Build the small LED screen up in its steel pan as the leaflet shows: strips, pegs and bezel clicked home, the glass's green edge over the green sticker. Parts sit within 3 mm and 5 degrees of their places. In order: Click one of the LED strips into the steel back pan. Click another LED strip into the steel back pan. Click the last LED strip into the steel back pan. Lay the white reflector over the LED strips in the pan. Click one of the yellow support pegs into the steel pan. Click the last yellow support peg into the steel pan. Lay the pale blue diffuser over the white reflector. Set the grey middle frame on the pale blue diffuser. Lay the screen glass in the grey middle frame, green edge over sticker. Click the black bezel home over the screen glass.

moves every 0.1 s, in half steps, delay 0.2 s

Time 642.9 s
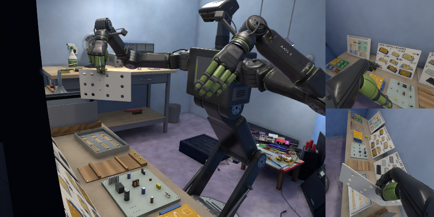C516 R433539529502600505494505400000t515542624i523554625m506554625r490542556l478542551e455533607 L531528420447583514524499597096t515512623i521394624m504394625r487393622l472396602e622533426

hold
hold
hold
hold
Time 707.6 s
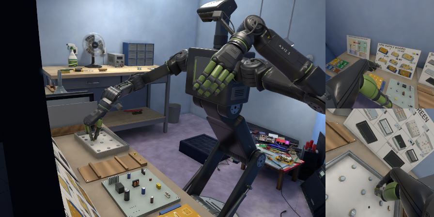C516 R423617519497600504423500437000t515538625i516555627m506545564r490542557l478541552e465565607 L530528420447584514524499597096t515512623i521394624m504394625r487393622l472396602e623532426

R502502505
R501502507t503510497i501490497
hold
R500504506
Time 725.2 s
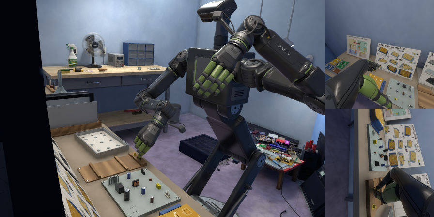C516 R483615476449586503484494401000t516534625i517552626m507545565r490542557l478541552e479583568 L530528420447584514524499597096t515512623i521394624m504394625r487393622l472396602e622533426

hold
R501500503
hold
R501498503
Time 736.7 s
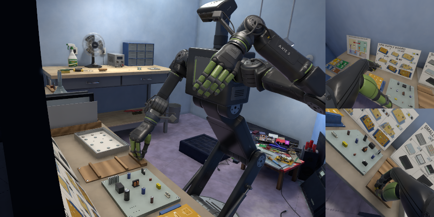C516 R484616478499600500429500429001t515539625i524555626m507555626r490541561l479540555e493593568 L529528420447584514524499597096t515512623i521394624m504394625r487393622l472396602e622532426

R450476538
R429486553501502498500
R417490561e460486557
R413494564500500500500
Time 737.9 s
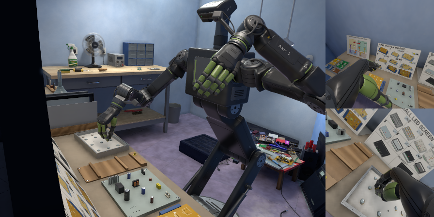C516 R441611508500600501429501430000t514540624i524555625m506551625r490542561l479540555e477584596 L529528420447584514524499597096t515512623i521394624m504394625r487393622l472396602e622532426

R446506543
R468502526
hold
hold
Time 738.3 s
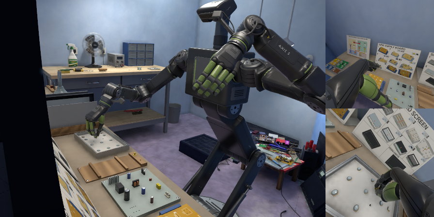C516 R426613519500600500429500430000t515540624i524555625m506551625r490542561l479540555e475580604 L529528420447584514524499597096t515512623i521394624m504394625r487393622l472396602e623532426

R502498501
hold
hold
R500508500
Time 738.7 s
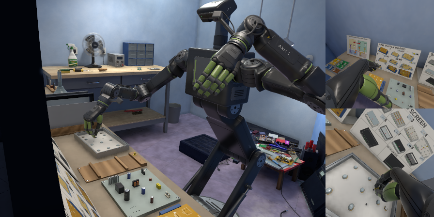C516 R424613520500600500429500430000t515540624i524555625m506551625r490542561l479540555e474580604 L529528420447584514524499597096t515512623i521394624m504394625r487393622l472396602e623532426

R500516500
R500516500
R501510503t503503499i499496499
R501506503
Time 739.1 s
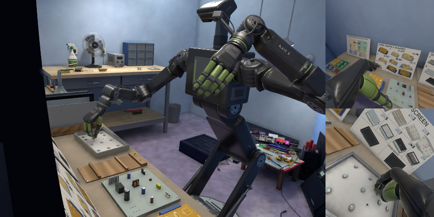C516 R424615520500600500429500430000t515540624i524555625m506551625r490542561l479540555e475581604 L529528420447584514524499597096t515512623i521394624m504394625r487393622l472396602e623532426

R501504503
R502504501
R502506501
R501508503
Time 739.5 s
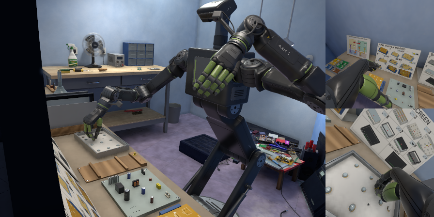C516 R424617520500600500429500430000t516540624i524554626m506551625r490542561l479540555e475581604 L529528420447584514524499597096t515512623i521394624m504394625r487393622l472396602e623532426

R501510503
R503516503
R505520504t500503499i500497499r500499501
R506524507
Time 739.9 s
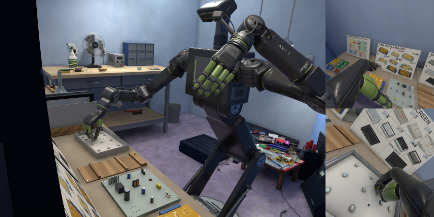C516 R424618520499600500429499430000t516540624i523554625m506550624r490542561l479540555e476581604 L530528420447584514524499597096t515512623i521394624m504394625r487393622l472396602e623532426

R504524506
R504524506
hold
hold
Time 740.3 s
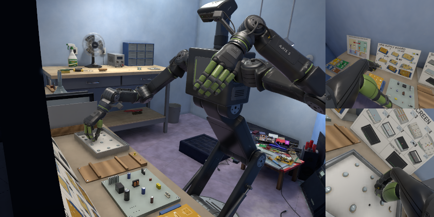C516 R424619520499600499429499430000t516540624i524553625m506550624r491541561l479540555e476582604 L530528420447584514524499597096t515512623i521394624m504394625r487393622l472396602e622532426

R504522506i499499500
R504520506t499500500i500501500m501504501r499500501l500499501
R502516505t499495500i500506500m501509501r500500502l500500502
R502510505t499491501i501509500m501512502r500501503l500500502
R500506504t499490501i501509500m500512502r500500502l500500502
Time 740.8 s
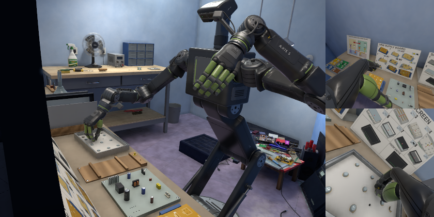C516 R424619520499600499429499430000t516540624i524553625m506551623r490541562l479540556e476582604 L530528420447584514524499597096t515512623i521394624m504394625r487393622l472396602e622532426

R499500502t499489502i500509501m500512503r500500502
R499498502t499491502i499506501m500510503l500500501
R501494503t500492501i499501501m500503501r500500502l500500501
R500488504m500499500
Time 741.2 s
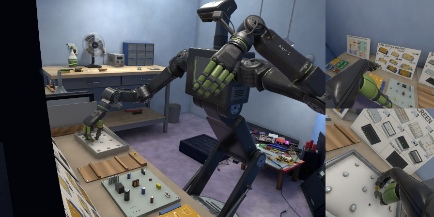C516 R424619520500600500429500430016t515533624i524563625m506564625r490541565l478540558e476582604 L529528420447584514524499597096t515512623i521394624m504394625r487393622l472396602e622533426

R500482504t500499500i500498500
R501478503t500503500m500498500l501499501
R502478501t500504500
R500484500m500499500
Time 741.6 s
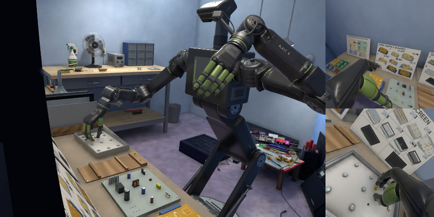C516 R424616520500600501429500430022t515527625i523563626m506564626r490541566l478540559e476581604 L529528420447584514524499597096t515512623i521394624m504394625r487393622l472396602e623532426

hold
hold
R501498503
R498498499
R487500488
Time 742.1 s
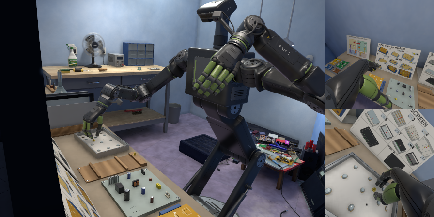C516 R424614520500600501429500430018t515530625i523563626m506563626r490541567l479539560e475580604 L529528420447584514524499597096t515512623i521394624m504394625r487393622l472396602e623532426

R477500478
R483502482
R494504493
R501508503
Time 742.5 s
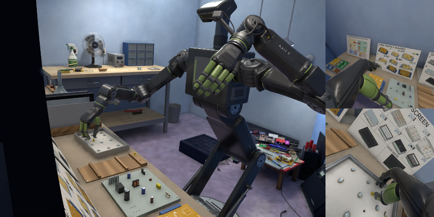C516 R421614518500600500429500430018t515530625i523563626m506563626r490541567l479539560e474580601 L529528420447584514524499597096t515512623i521394624m504394625r487393622l472396602e623532426

R502508505
R502508505
R500512504
R500516504
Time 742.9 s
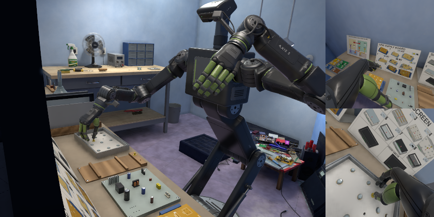C516 R421616517500600500429500430017t515531625i523563626m506563626r490541567l479539560e474580600 L530528420447584514524499597096t515512623i521394624m504394625r487393622l472396602e623532426

R502520505e500500504
hold
Rt501500500
R500520504
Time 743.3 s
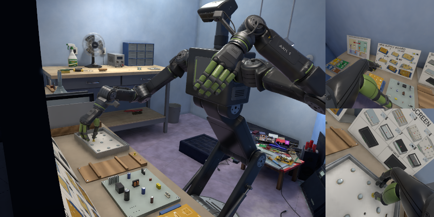C516 R421616517499600500429500430017t515531624i523563626m506563626r490541567l479539560e474580600 L530528420447584514524499597096t515512623i521394624m504394625r487393622l472396602e622532426

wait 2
R500512504
R499506502
R497500501
R502490501
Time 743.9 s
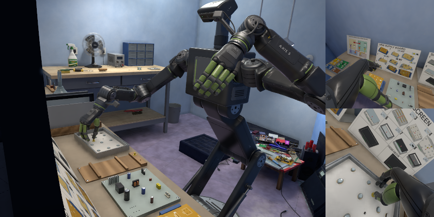C516 R421616517500600500429500430017t515532624i523563626m506563626r490541567l479539560e473580600 L530528420447584514524499597096t515512623i521394624m504394625r487393622l472396602e622533426

R512464498496500505500
R522440494491500511500
R540450486484500517500
R556474480478500521500
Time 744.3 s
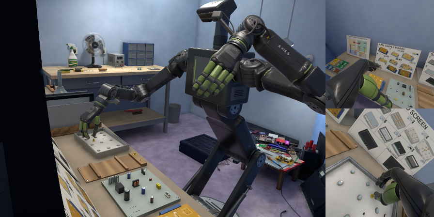C516 R421613516499600500429499430017t515531624i523563626m506563626r490541567l479539560e473579600 L529528420447584514524499597096t515512623i521394624m504394625r487393622l472396602e622533426

R561486477477500525500
R563488474477500525500
R571490468480498522500
R582494464485498516500
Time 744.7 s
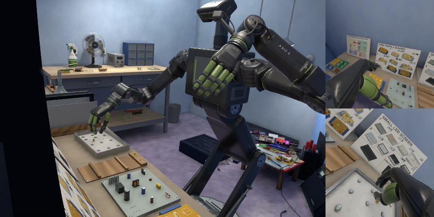C516 R433605511481597484431475432017t515531624i523563626m506563626r490541567l479539560e479584606 L530528420447584514524499597096t515512623i521394624m504394625r487393622l472396602e623532426

R584500459495500502500
R585506457506500491500
R583510454518500483500
R583514454522500477500
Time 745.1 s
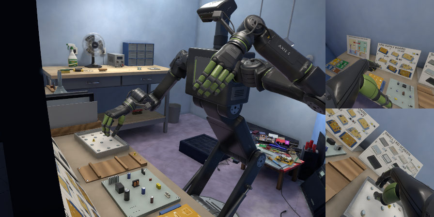C516 R450605502475594476434465434017t515531624i523563626m506563626r490541567l479539560e489593603 L530528420447584514524499597096t515512623i521394624m504394625r487393622l472396602e622532426

R581514455523500475500
R576514457522500477500e508498417
R564510465519498480500e495488433
R547506476513498484500e487484453
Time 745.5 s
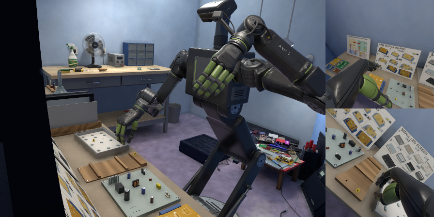C516 R468608492490599492430487430017t515531624i523563626m506563626r490541567l479539560e492596586 L529528420447584514524499597096t515512623i521394624m504394625r487393622l472396602e622532426

R526502489507500492500e490490477
hold
hold
R499498502
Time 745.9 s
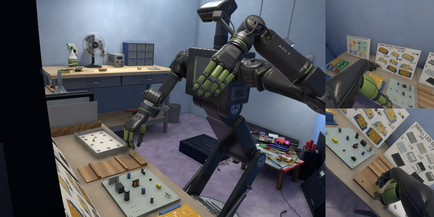C516 R477610488499600501429500429017t515531624i523563626m506563626r490541567l479539560e491594575 L529528420447584514524499597096t515512623i521394624m504394625r487393622l472396602e622532426

R499502502
R499516502499500497500
R499530502
R499528502
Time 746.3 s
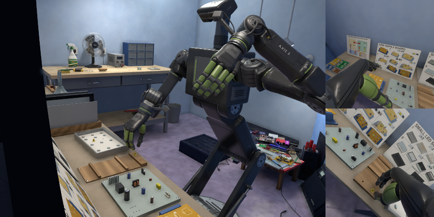C516 R477610488499600500429500429017t515531624i523563626m506563626r490541567l479539560e491594575 L530528420447584514524499597096t515512623i521394624m504394625r487393622l472396602e622532426

R501520503
R501514503
R501512503
hold
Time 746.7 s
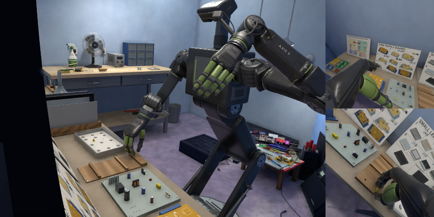C516 R477616488500600500429500429017t515531624i523563626m506563626r490541567l479539560e492595577 L529528420447584514524499597096t515512623i521394624m504394625r487393622l472396602e622532426

hold
hold
Rt500505500i500494500m500494500
hold
Rt499505500i500493500m500494500
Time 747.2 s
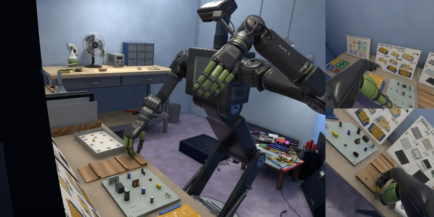C516 R477618488500600500429500429017t515531624i523563626m506563626r490541567l479539560e493595578 L530528420447584514524499597096t515512623i521394624m504394625r487393622l472396602e622532426

Rt499505500i500493500m500494500
Rt500504500i500493500m500494500
Rt500505500m500499499
Rt500501500m500497499
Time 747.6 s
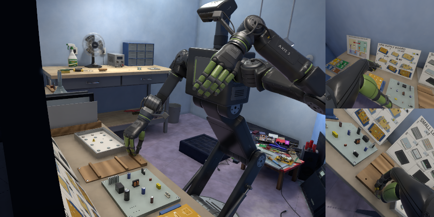C516 R477617488500600500429500429003t515538625i524555626m506555626r490541567l479539560e493595578 L529528420447584514524499597096t515512623i521394624m504394625r487393622l472396602e622532426

Rt501505498i499496498m500496498r500500498l500500498
Ri499496498r500500497
Rl500500497
Rr500500497
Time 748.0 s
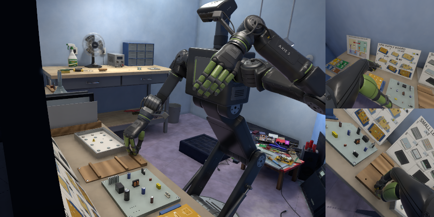C516 R477617488500600500429500429000t515539625i524552626m506555626r490541566l479539559e493595578 L529528420447584514524499597096t515512623i521394624m504394625r487393622l472396602e622532426

R501494503r500500497l500501498
R501488503
R501476503498500499500
R500466504e481488492
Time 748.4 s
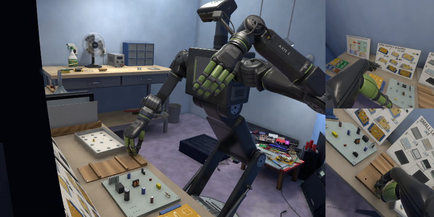C516 R477617488500600500429500429000t515539624i524552626m506555626r490541562l479539556e493595578 L529528420447584514524499597096t515512623i521394624m504394625r487393622l472396602e622532426

R487464516e470482505
R464472535
R444482553
R432490565
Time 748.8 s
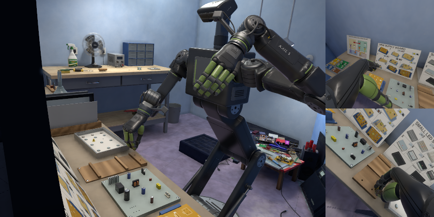C516 R475611490500600500429500429000t515539624i524552626m506552625r490541561l478540556e489593578 L530528420447584514524499597096t515512623i521394624m504394625r487393622l472396602e622533426

R426494571
R425500573
R425504573
R426510571
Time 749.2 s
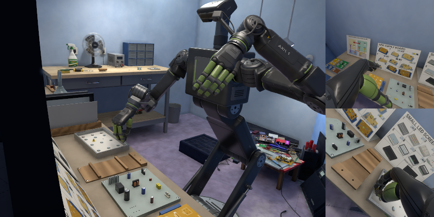C516 R460609504500600500429500429000t515539624i524552626m506552625r490541561l478540556e484590590 L529528420447584514524499597096t515512623i521394624m504394625r487393622l472396602e622532426

R426512571
R426512571
R433512563
R447508550
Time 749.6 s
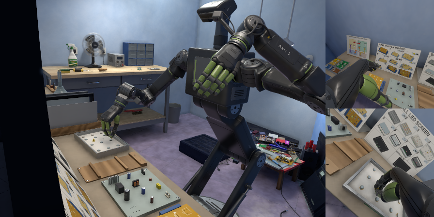C516 R443611519500600500429500429000t515539624i524552626m506552625r490541561l478540556e481586605 L529528420447584514524499597096t515512623i521394624m504394625r487393622l472396602e623532426

R467504534
R487502516
R498500504
hold
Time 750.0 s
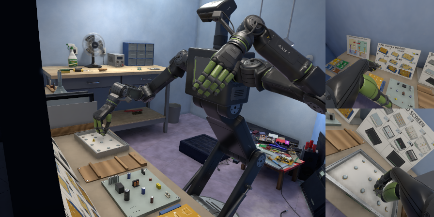C516 R433613528500600500429500429000t515539624i524552626m506552625r490541561l478540556e480582613 L529528420447584514524499597096t515512623i521394624m504394625r487393622l472396602e623532426

hold
hold
R500504500
R500510500
R502512501
